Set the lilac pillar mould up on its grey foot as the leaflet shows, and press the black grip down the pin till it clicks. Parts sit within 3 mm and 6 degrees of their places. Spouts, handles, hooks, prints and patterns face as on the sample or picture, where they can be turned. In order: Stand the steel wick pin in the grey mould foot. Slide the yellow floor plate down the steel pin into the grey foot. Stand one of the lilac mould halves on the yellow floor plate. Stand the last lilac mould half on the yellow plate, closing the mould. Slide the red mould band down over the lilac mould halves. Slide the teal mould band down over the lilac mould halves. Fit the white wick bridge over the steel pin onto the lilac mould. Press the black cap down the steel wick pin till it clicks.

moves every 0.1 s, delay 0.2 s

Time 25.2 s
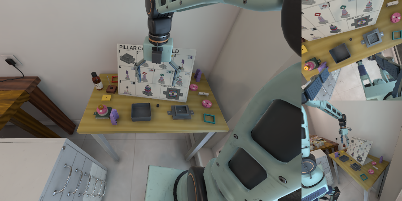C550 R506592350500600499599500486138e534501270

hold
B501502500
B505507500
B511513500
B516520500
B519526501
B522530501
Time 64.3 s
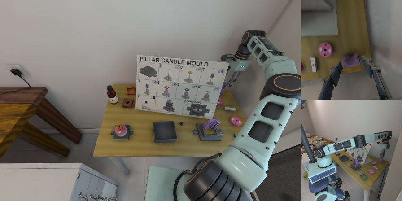C550 R620634399500600500492500600064e600569314

hold
hold
hold
hold
hold
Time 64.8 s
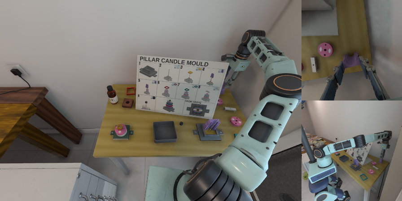C550 R620634399500600500492500600047e600569314

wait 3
R500494500500501500500
R499488499500503500500
R499478495500507500500
R499472489500512500500
R498470481500516500500
R496472474500517501500
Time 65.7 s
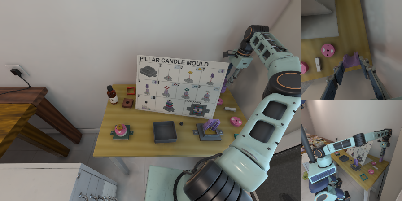C551 R620629398500600500497500600047e600566313

R494476470499517501500
R492479468499517501500
R490482467499518501500
R489483466500518501500
R488486466500517501500
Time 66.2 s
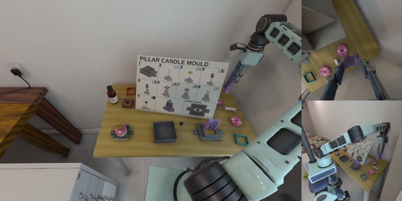C551 R617614382501600500532500595047e606553297

R487487466499517501500
R485488466499517501500
R484489466499517501500
R483490467499517500500
R482491468500517500500
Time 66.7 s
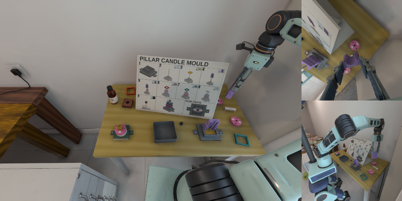C550 R610607365500600500559500581047e608541277

R480492468500517501500
R479492468499517501500e489483470
R479492469499517501500
R478492470499517501500
R476491470500517501500
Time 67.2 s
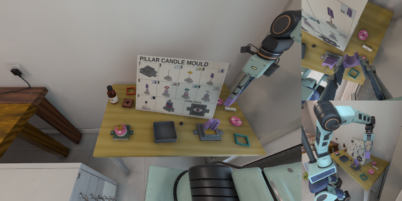C550 R598602345501600500584499554047e603529259

R476491471500517501500
R476490471499517501500
R476490472499517501500e479487474
R476491473499517501500e482491474
R479493475500515501500e484494476
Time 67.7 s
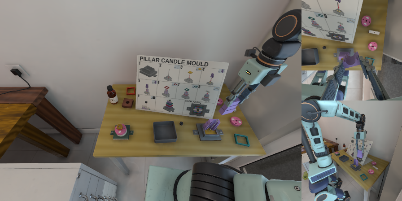C550 R586598329500600500597500524047e591518243

R485497482500511501500e488497483
R491500489499507500500e494499491
R495503495499504500500e497499497
R498504498500502501500
R499503500500501501500
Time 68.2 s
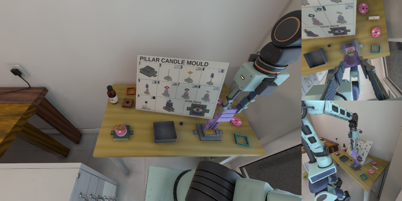C550 R577596318500600500600500502047e583515231

R500501500
hold
hold
R500505500
R500512500
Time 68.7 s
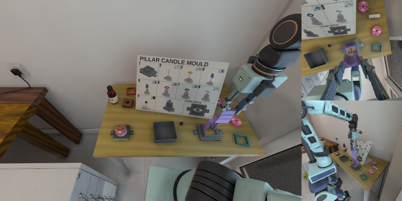C550 R576597318499600499600501500047e583515231

R500520500500500499500
R500525501
R500521501e504501504
R500514500
R500515499
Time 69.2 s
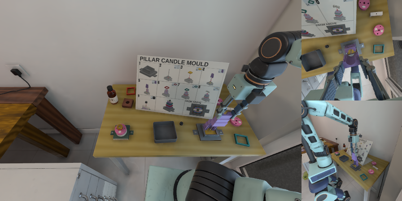C551 R576607318500600499600500500047e582515233

R500519500
R500525500
R500530500e505501511
R500527500
R501520500
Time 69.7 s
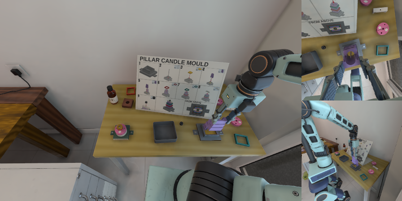C550 R577618318500600499600500500047e584515237

R500514500
R500510500
R500508500
R500507500
hold
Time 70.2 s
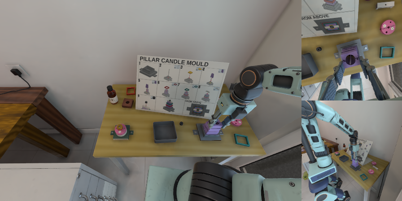C550 R577628318500600499600500500047e586515242

R500501500
hold
hold
R500500500500500500513
hold
hold
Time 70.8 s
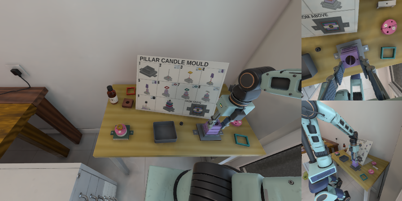C550 R577629318500600500600500500047e586515243

hold
hold
hold
R500496500
R500490500
R500482500
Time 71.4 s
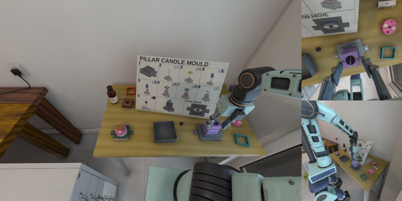C550 R577629318500600500600500500060e586515243

R500471500
R497469502500501500500e496500487
R490477504500503500500e496498495
R480486509501506500500
R466493513501510500500
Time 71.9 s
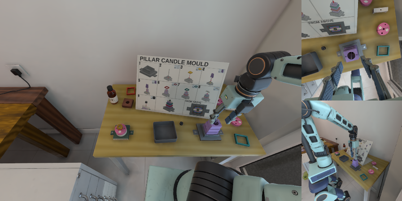C550 R575616319501600500600499499060e583514237

R455497516501512501500
R450499518502513501500e473484524
R448501518503514500500e470485524
R447502517503515500500e464485524
R459501513502511501500e465488517
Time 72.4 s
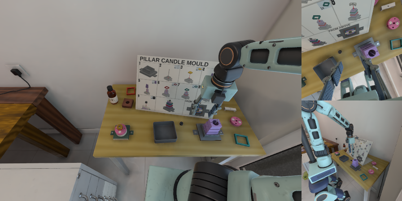C550 R554614326501600503598499478060e572507245

R481500507501505501500e472493506
Re480496498
R501500500e484497496
Re484497497
Re485497498
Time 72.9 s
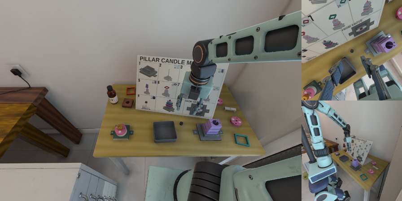C550 R541614331502600504594499465060e554501253

Re487497499
Re488498499
Re489499499
Re490499499
hold
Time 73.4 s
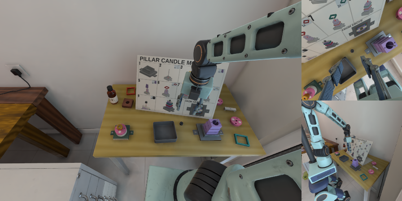C550 R541614331502600505594500466060e547500252

Re492499500
hold
Re492499499
R498499501501500500522
R480501506501506499500
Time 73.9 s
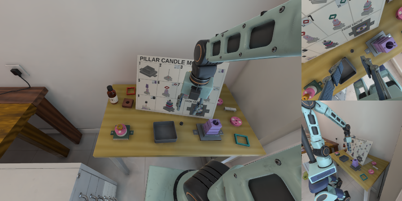C550 R541614331502600504594500466060e542499252

R458503513501511499500
R448504517502514499500
R447504516502514500500
R447504516502514500500
R448505517502515500500
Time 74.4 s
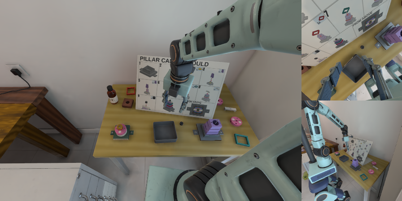C551 R523615336505600506587499450072e537499257

R449506518502515500500
R449507519502514500500
R450508522502514499500
R451508524502514499500
R454509527502514499500
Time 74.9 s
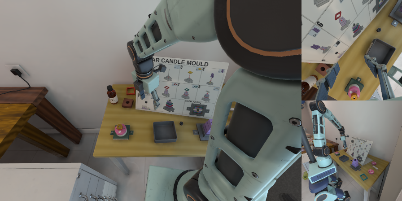C550 R495619347509599507570499429082e524502272

R456510530502514499500
R460512534502514499500
R466514538502514499500
R473515543502514499500
R479516547502514499500
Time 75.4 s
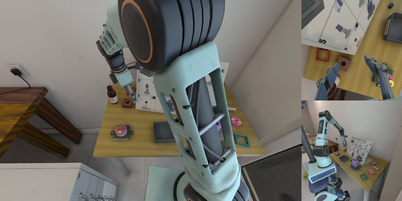C550 R471624363515599507548499412082e504514290

R488518549502514499500
R495519550502514499500
R501521546502513499500
R504523540501511499500
R504520526501508499500
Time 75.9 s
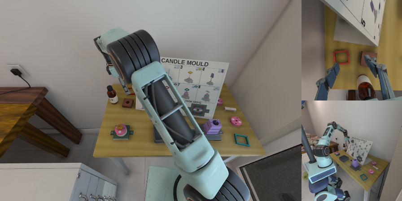C550 R462634389520598504522499402082e490537310

R503515513501505499500
R501507504501502500500
R501502501
hold
hold
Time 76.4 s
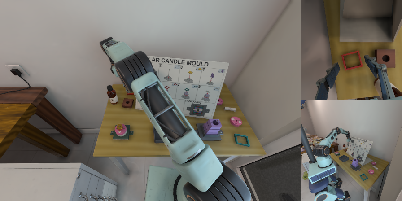C550 R464642398522597502511499401082e488555321

R500504501
R501508501
R502513501500501500500
R502515500
R501514500
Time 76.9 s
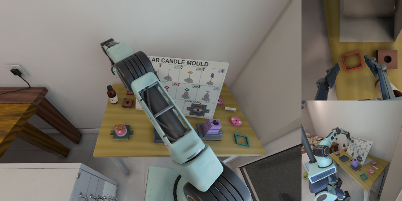C550 R464645399522597502511500401082e488555321

R500510500
hold
R500501500
R500500500500500500476
hold
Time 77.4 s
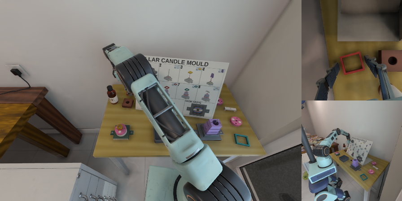C550 R465650399522597502510500401082e487557322

hold
hold
hold
hold
R500500500500500500492
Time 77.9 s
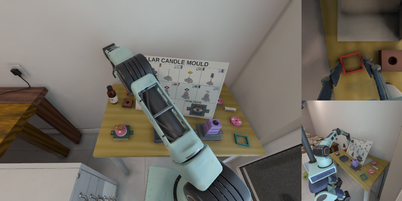C550 R465650399522597502510500401065e487557322

hold
hold
hold
Re506499504
Re512498507
Re514499509
